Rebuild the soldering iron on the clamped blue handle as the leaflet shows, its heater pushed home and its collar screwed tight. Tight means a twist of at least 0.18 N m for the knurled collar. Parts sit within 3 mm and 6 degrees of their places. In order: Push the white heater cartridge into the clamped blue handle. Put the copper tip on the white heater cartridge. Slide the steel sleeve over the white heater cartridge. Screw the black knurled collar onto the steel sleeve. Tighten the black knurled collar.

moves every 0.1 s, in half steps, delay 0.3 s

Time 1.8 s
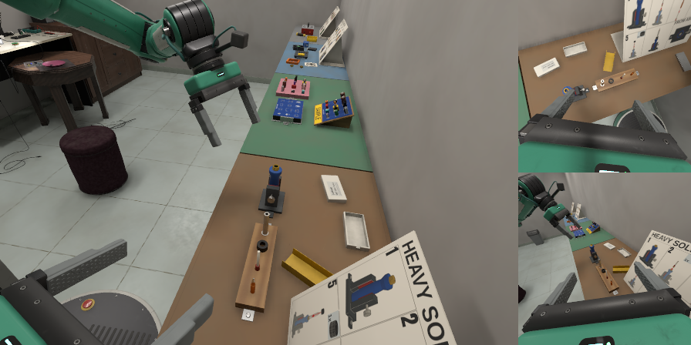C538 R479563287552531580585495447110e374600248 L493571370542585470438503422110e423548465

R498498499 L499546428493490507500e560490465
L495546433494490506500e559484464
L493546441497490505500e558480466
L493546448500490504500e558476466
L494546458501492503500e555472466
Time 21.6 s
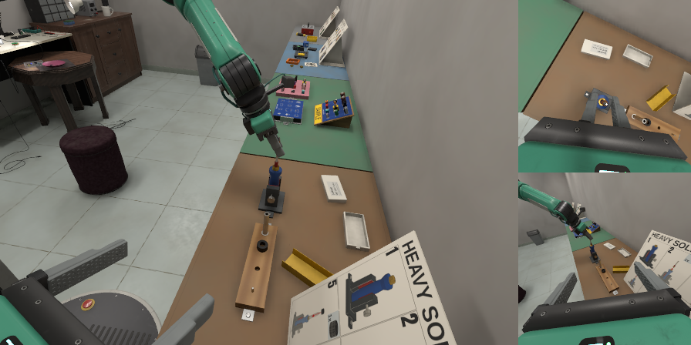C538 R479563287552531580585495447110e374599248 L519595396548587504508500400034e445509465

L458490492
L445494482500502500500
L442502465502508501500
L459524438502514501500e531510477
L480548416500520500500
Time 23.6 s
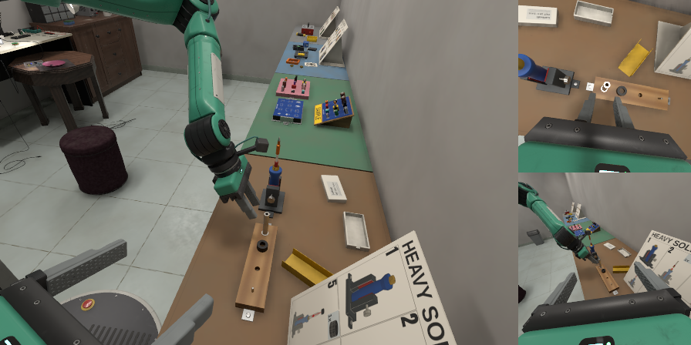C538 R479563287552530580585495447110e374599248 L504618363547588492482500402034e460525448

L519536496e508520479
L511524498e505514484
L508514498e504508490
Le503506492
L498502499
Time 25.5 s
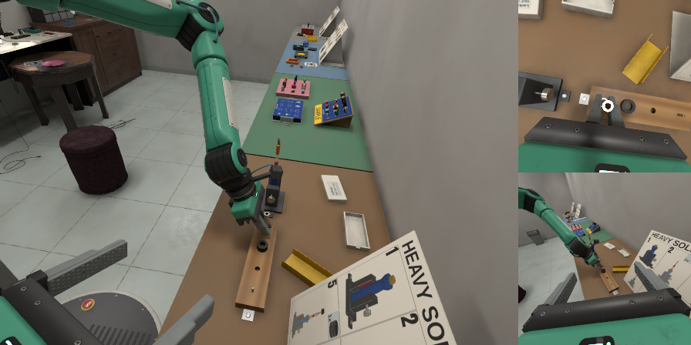C538 R479563287552531580585496447110e374600248 L512631361547588491481500402012e463532440

L497394501500488500500e500450519
L498386511500486500500e495446523
L498390522500484500500e489446529
L496402547500484500500e472450544
L496414569500484500500e458458551
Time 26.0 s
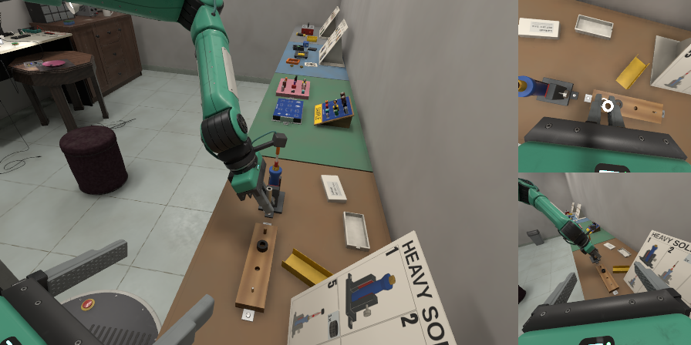C538 R479563287552530580585496447110e374600248 L512609361548588494487500401012e463520446

L494428587500484500500e444460562
L495444594500486500500
L495462589502488501500
L495476578502490501500
L497486557
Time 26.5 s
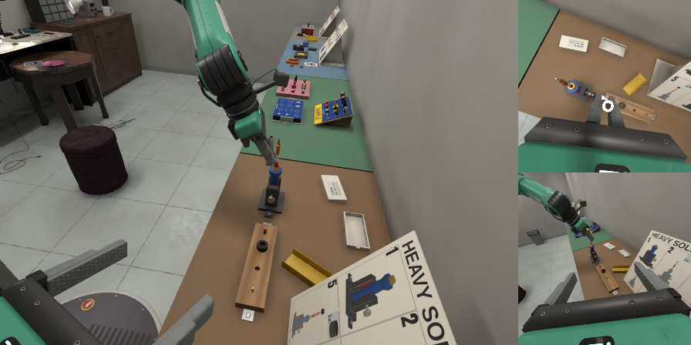C538 R479563287552530580585496447110e374600248 L512585376548588500501500400012e454507459

L497494538
L498498518
hold
hold
hold
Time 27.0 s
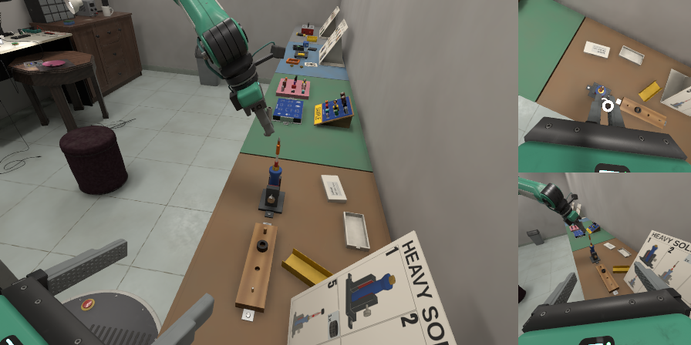C538 R479563287552531580585495447110e375600248 L511579395548588504508500400012e440504470

hold
L512498500
L526498500
L531500501e520492487
L528504501
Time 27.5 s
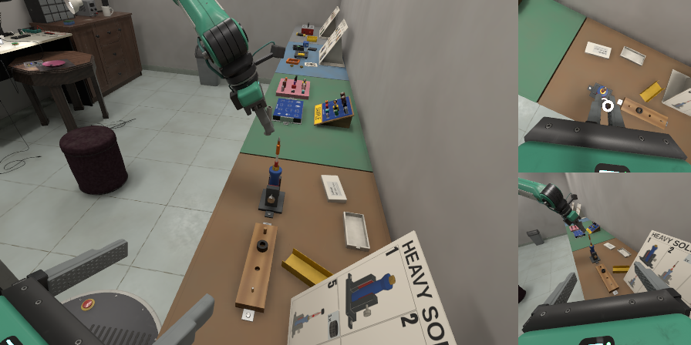C538 R479563287552531580585495447110e375600248 L512579396548588504508500400012e439504470

L519508500
L507514500
L502518501
L498520499
L497520498
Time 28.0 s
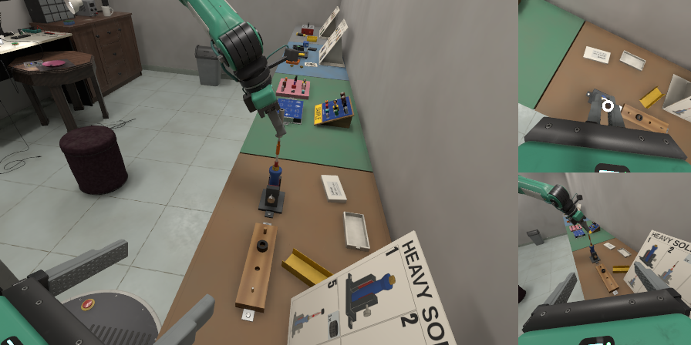C538 R479563287552531580585496447110e375600248 L519581396547588504508500400012e443504468

L497518498
L497518498
L498520499
L498528499
L498534496
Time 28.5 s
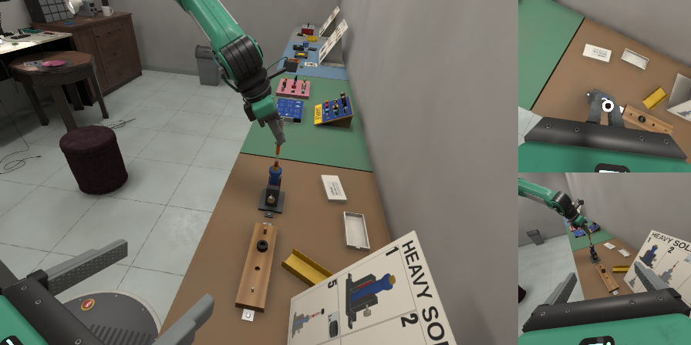C538 R479563287552531580585496447110e375600248 L519587396548588504508500400012e444506467

L497536498
L498534499
L497528498
L497522498
L497518498e510502492
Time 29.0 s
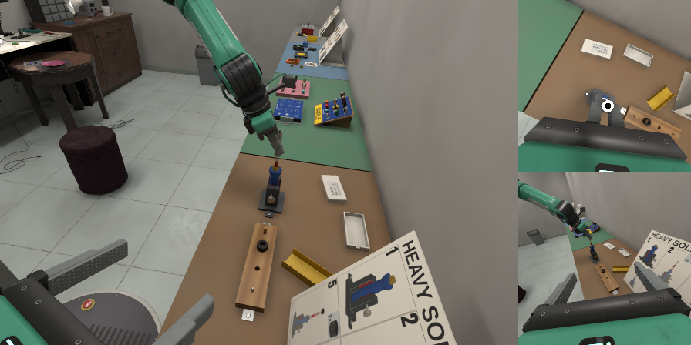C538 R479563287552531580585496447110e375600248 L519596396547588504508500400012e445509465

L497516498
L498514499
L498512499
L498508499
L497504498
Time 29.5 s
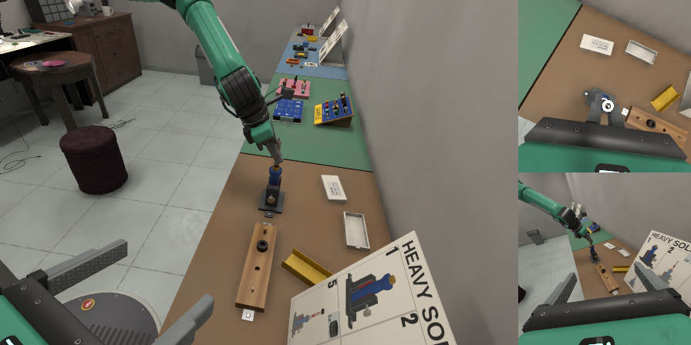C538 R479563287552531580585495447110e375600248 L519602396548588504508500400012e447511464

hold
hold
L498500499
hold
L498500499500500500525
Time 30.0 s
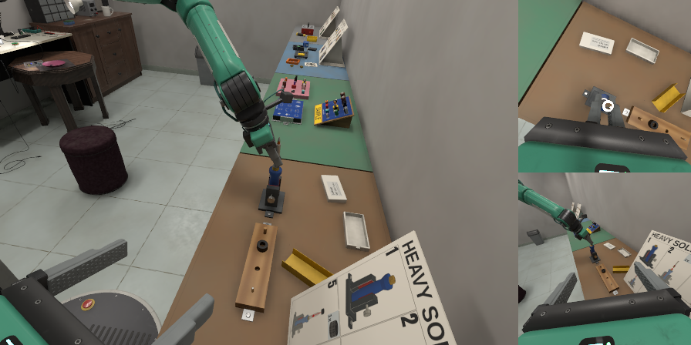C538 R479563287552531580585495447110e375600248 L519604396548588504508500400012e447513463

hold
hold
hold
L497496498
L485492498
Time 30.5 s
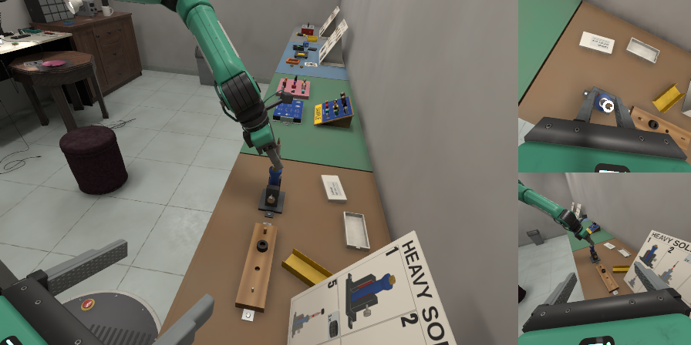C538 R479563287552531580585496447110e375600248 L519605396547588504508500400037e447513463

L467490496
L451490488
L443492478501502503500
L457508456502508511500
L481528429501514520508e556508453
L500540415502518527500e576508433
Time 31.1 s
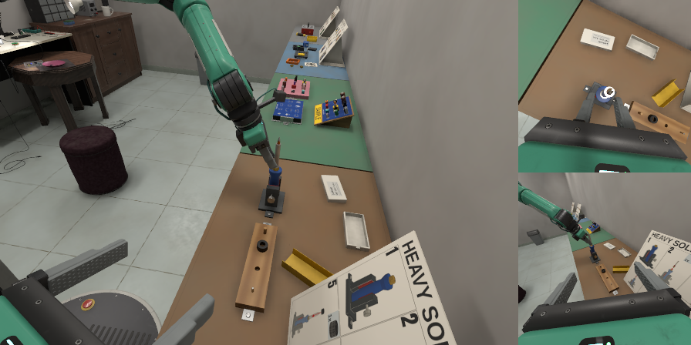C538 R479563287552531580585495447110e375600248 L513603395548588504508500400037e445513465

L509542416503520528500
L507540419503520528500
L505538422503520528500
L502538423502520527500
L499542423502518527500
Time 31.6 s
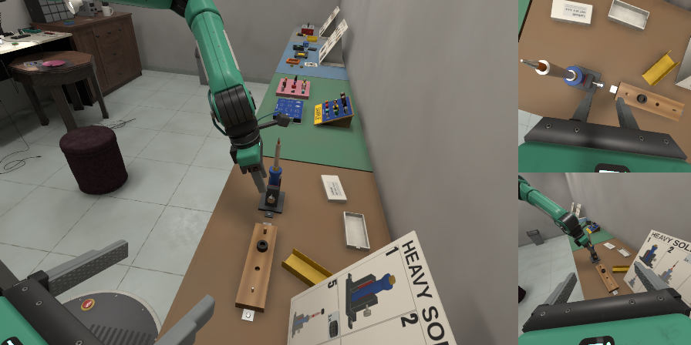C538 R479563287552531580585496447110e375600248 L509611378531595501495502400045e458515453

L498542430501516524500e543526418
L495540437501514520500
L491532454501510513500
L491522470
L494510484
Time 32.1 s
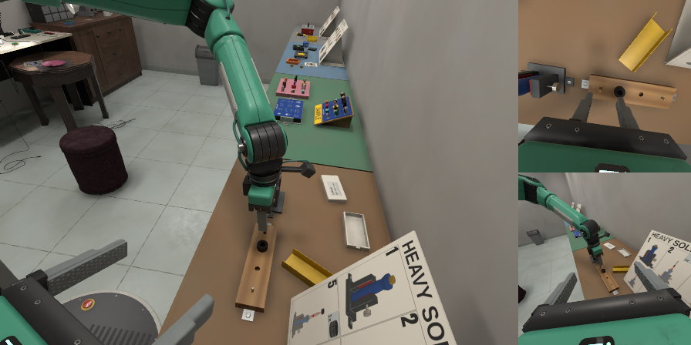C538 R479563287552531580585496447110e374600248 L510623357506600499477501403045e472522432

hold
hold
hold
hold
L499512502
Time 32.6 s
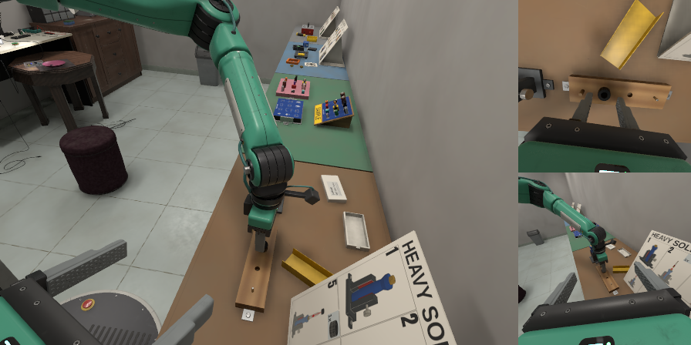C538 R479563287552530580585495447110e374600248 L509628350500600500473500404045e475526423

L499524502
L498524499
L498514499
L497506501
hold
hold
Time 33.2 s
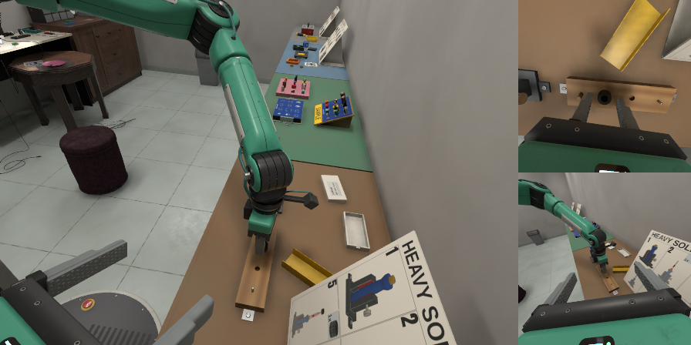C538 R479563287552531580585496447110e374600248 L509632350500600500473500404045e475528422

L499498502500500500460
L500498500500500500460
L498498499500500500460
L498498499500500500474
L497498501
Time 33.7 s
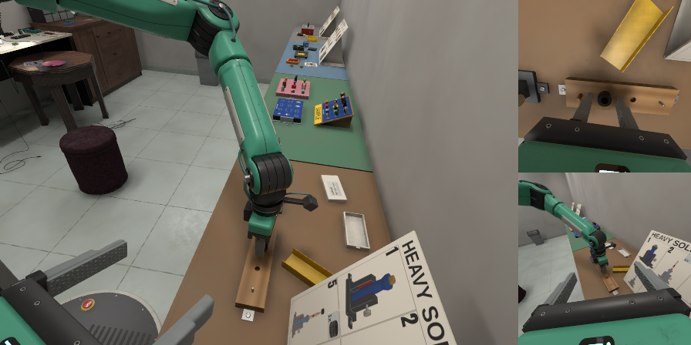C538 R479563287552530580585495447110e374600248 L509633350500600500473500404033e475529422

hold
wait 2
L498478499
L498456499
L498438499
L498428499499498497500
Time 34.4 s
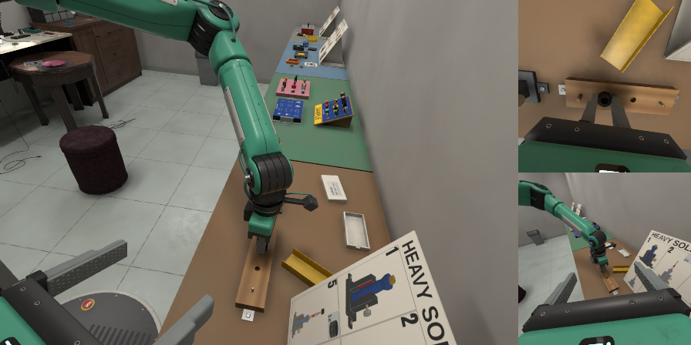C538 R479563287552530580585496447110e374600248 L509633350500600500473500404026e475529422

L497410501500492496500e501448524
L498396503499488494500e499442528
L499392513500484493500e492444535
L499396531501482491500e484448544
L503404552499482490500e472450558
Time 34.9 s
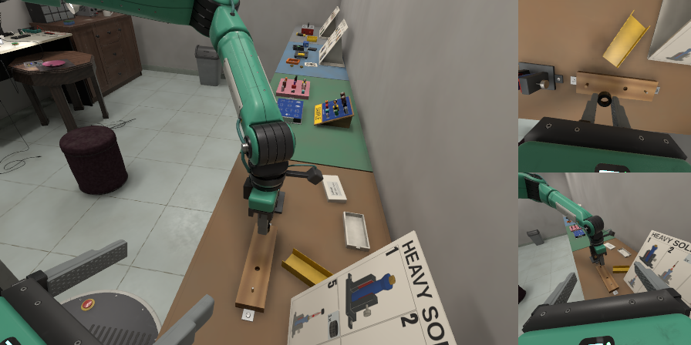C538 R479563287552530580585496447110e374600248 L509613350503600500477500403026e475520427

L505420570499482490500e461456568
L506436587499482490500
L507450597499482490500
L507460600499482490500
L508464598501484491500
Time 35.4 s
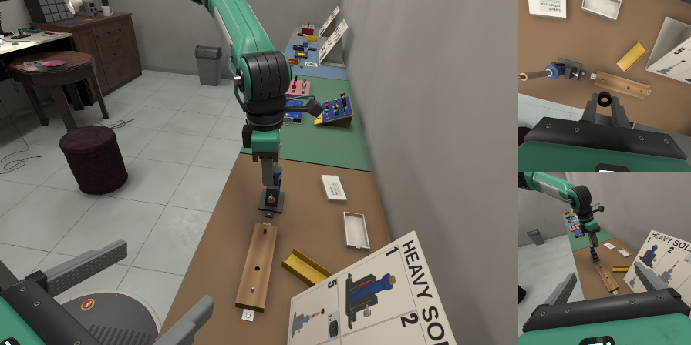C538 R479563287552530580585496447110e375600248 L510588363512599500493501400026e468505442

L509474589500488493500e448488552
L506484575500492496500e455490540
L503490554
L502494534501498498500
L501498517
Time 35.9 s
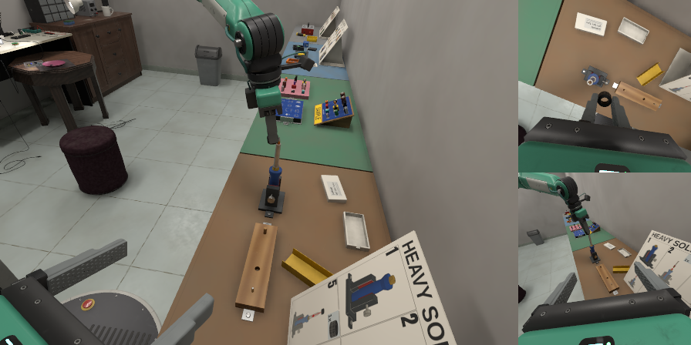C538 R479563287552531580585495447110e375600248 L513580389520598501507500400026e451501461

hold
hold
hold
hold
L507498500499500497500
L516502501
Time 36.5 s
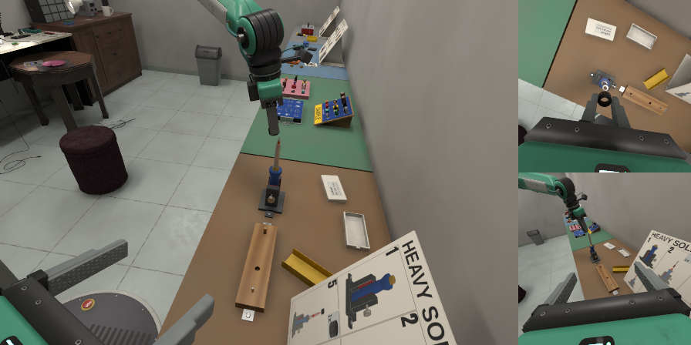C538 R479563287552531580585496447110e374600248 L514579396520598502508500400026e446500465

L515510498500500496500
L511518498502500494500
L503524499
L498528499
L497524498
L497518498
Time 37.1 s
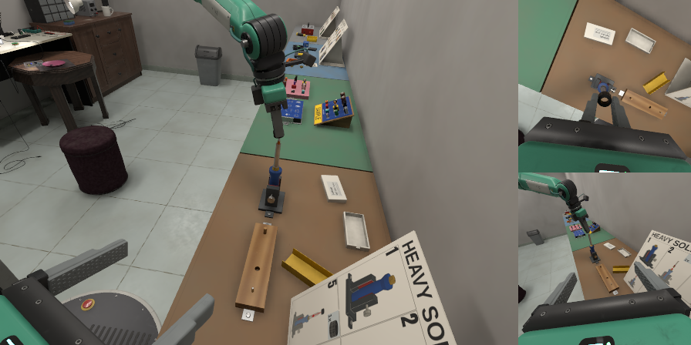C538 R479563287552531580585496447110e374600248 L517582396523597502508500400026e447502464

L497512498
L498506499
L500500500
L503498499
L503498499500500504500
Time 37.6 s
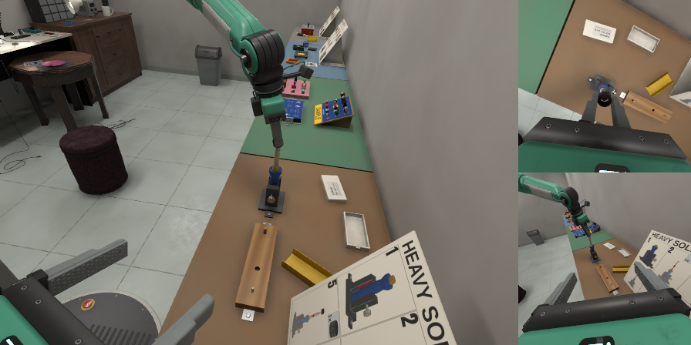C538 R479563287552531580585495447110e374600248 L517588396524597502508500400026e448504464

L501500498499500509500
L499500497499500513500
L497500498499500516500e521496482
L497502498499500521500
L497502498499500523500
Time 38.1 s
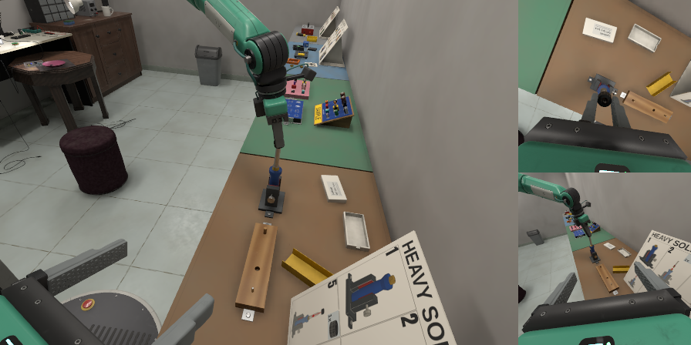C538 R479563287552531580585495447110e374600248 L518589396521598502508500400026e449504463

L495502497499500516500
hold
hold
L497496501
hold
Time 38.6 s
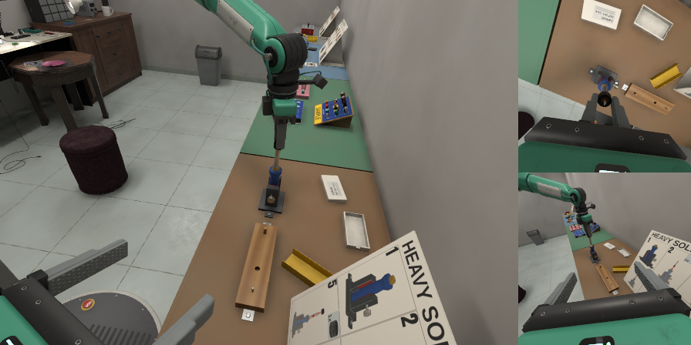C538 R479563287552531580585496447110e374600248 L518590396504600501509500400026e454504459

L498498499499498502500
L497506498500488504500
L497516498498474506500
L498526496500466504500
L498532499499462502500
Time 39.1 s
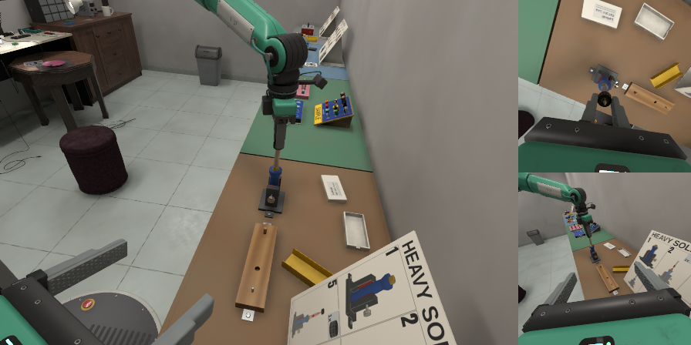C538 R479563287552531580585495447110e374600248 L518590396503600500509500400026e454504459

L498536499500462500500
L498532499501462498500e508510491
L497526498501462498500e508508491
L497518498500458500500e508510491
L497512498500442500500e507506493
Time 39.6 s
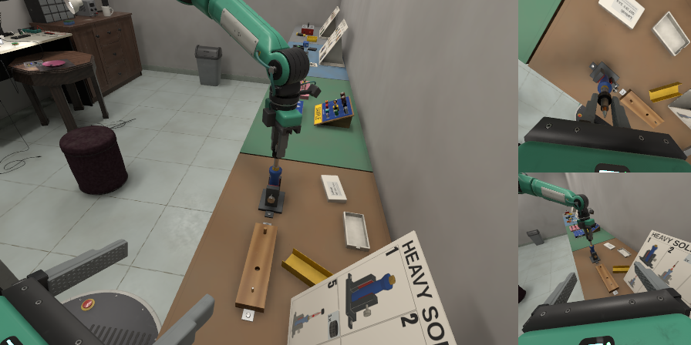C538 R479563287552531580585495447110e374600248 L518597396499600500539500408026e455508457

L498504499500424500500
L498500499500414500500
L497500501500412500500
L497502501500412500500
L498502499500414500500
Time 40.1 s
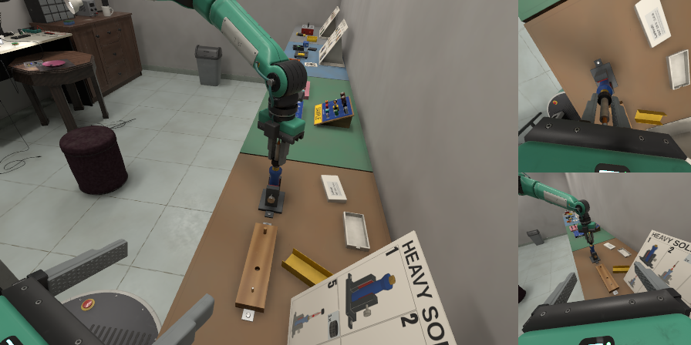C538 R479563287552531580585496447110e375600248 L517603396500600500578500438026e456509456

L499502497500414500500e507500493
L497502498500418500500
L497502498500448500500
L497504498
L498502499
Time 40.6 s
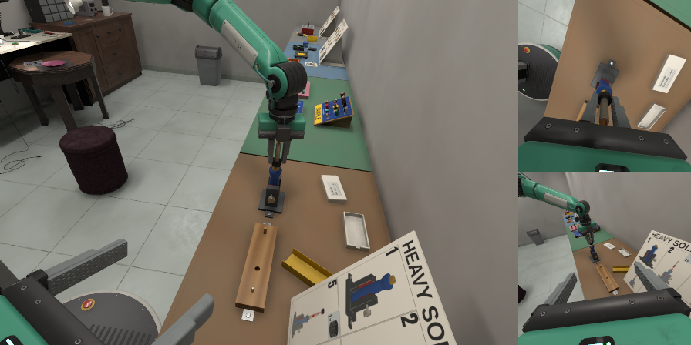C538 R479563287552531580585495447110e375600248 L518604396500600499599500515026e456511456

L498502499500508500500
L498502499500544500500
L498502499500586500500
L498502499500606500500
L498502499500610500500e506498494
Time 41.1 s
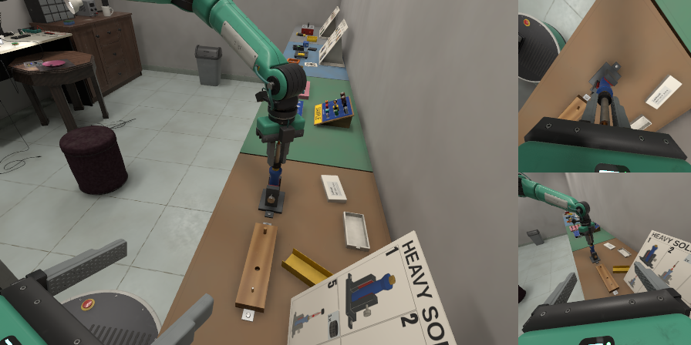C538 R479563287552531580585495447110e374600248 L517604396500600500594500535026e456511456

L498502499500610500500
L498502499500610500500
L498502499500610500500e506498494
L498502499500610500500
L498502499500610500500
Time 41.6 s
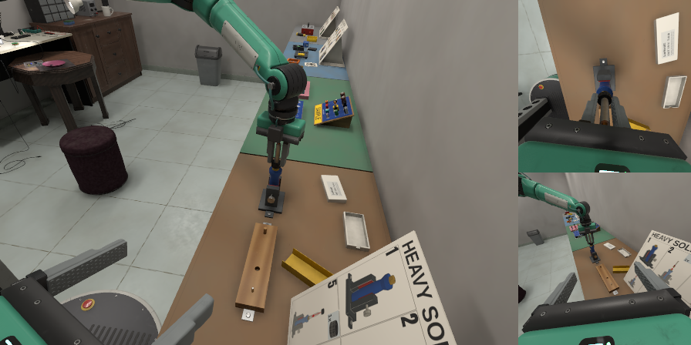C538 R479563287552530580585495447110e374600248 L517604396499600500586500448026e457511455

L498500499500610500500e506496494
L498500499500610500500
L498500499500610500500
L498500499500610500500
L498500499500608500500e506498494
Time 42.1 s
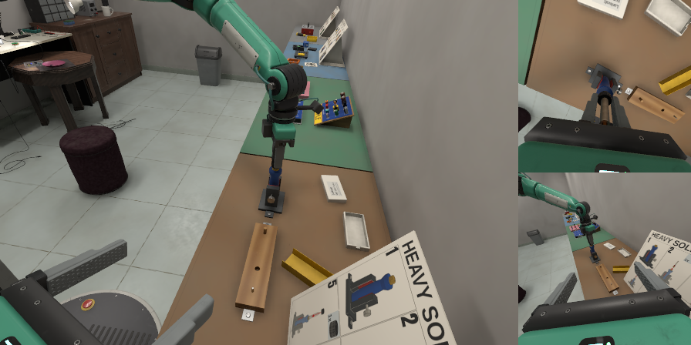C538 R479563287552530580585495447110e374600248 L517604396499600500502500400026e457510455

L498500499500608500500
L498500499500608500500
L498500499499608502500e506494494
L498500499499610502500
L498500499500610500500
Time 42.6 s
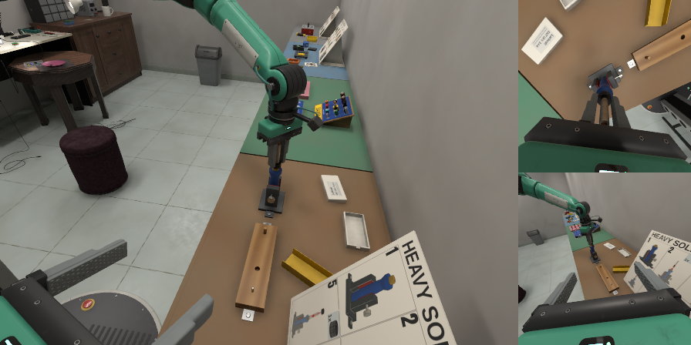C538 R479563287552530580585495447110e374600248 L517605396500600500416500446026e457509455

L498500499500608500500
L498500499499608502500
L498500499500608500500e506496494
L498500499500608500500
L498500499500608500500
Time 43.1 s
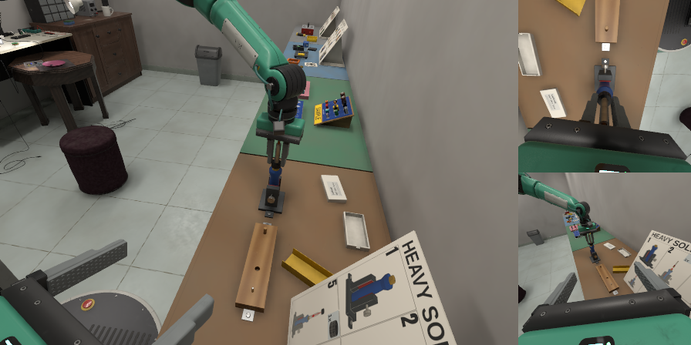C538 R479563287552531580585495447110e374600248 L517605396500600500409500542026e458508455

L498500499500610500500
L498500499500608500500e506496494
L498500499500608500500
L498500499500602500500
L498500499500564500500
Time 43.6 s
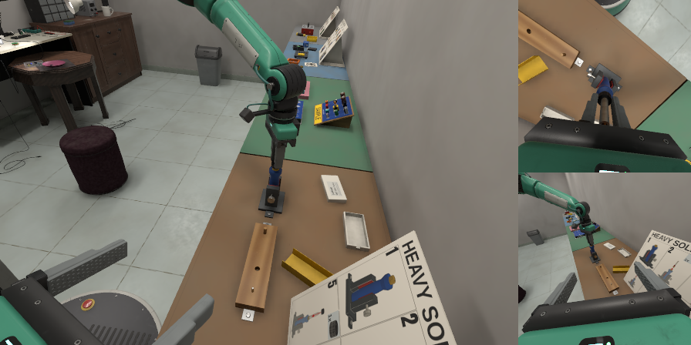C538 R479563287552531580585495447110e375600248 L517605396500600500488500599026e458508455

hold
L498500499500504500500
hold
hold
L498500499500498500510
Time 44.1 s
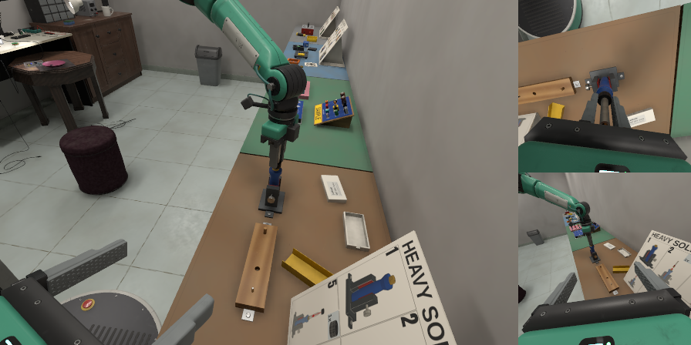C538 R479563287552531580585495447110e375600248 L517605396499600500554500584025e458507454

L498500499500498500507
hold
hold
L497496498500492500500
L498496499501454498500
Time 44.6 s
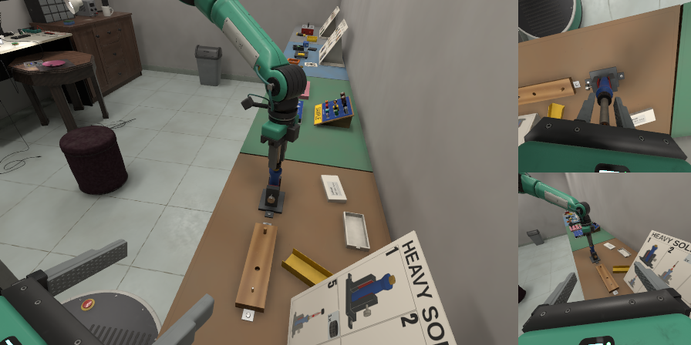C538 R479563287552531580585495447110e375600248 L517605396499600500554500584032e458507454

L498496499501412498500e501500498
L498496499500392500500
L498498499500388500500
L497498498500388500500e501504498
L497496498500388500500
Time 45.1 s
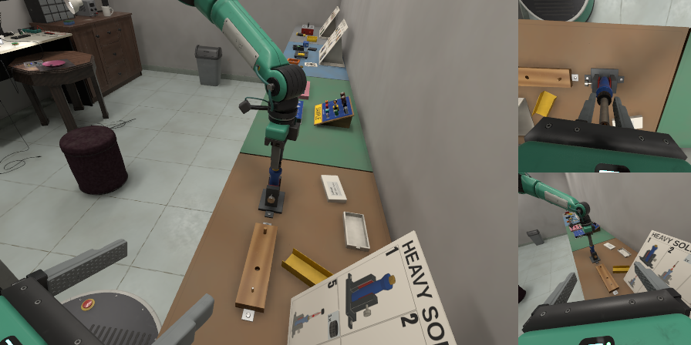C538 R479563287552531580585495447110e374599248 L517605396500600500523500597032e458507454

L498496499500388500500e505498496
L498498499500388500500
L499496497501388498500
L498496499501388498500
L497498498500388500500
